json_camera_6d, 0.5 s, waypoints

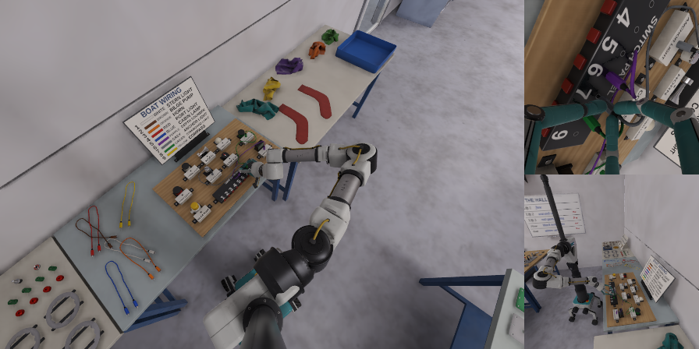R -105 -34 1194, -55 -7 83, -54 -73 -42, 8, tips 0 -13 199, 8 5 199, -8 5 199. Base. Camera 1105, 0 -46 -89
{"arm": {"position": [-0.105, -0.034, 1.194], "rotation": [-0.635, 0.682, -0.364, -0.543, -0.729, -0.418], "gripper": 0.008, "thumb": [0.000, -0.013, 0.199], "index": [0.008, 0.005, 0.199], "middle": [-0.008, 0.005, 0.199]}, "base": [0.000, 0.000, 0.000]}

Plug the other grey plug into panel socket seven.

{"arm": {"position": [-0.104, -0.031, 1.197], "rotation": [-0.635, 0.681, -0.363, -0.544, -0.729, -0.415], "gripper": 0.000, "thumb": [0.000, -0.013, 0.199], "index": [0.001, 0.003, 0.197], "middle": [-0.002, 0.004, 0.197]}, "base": [0.000, 0.000, 0.000]}
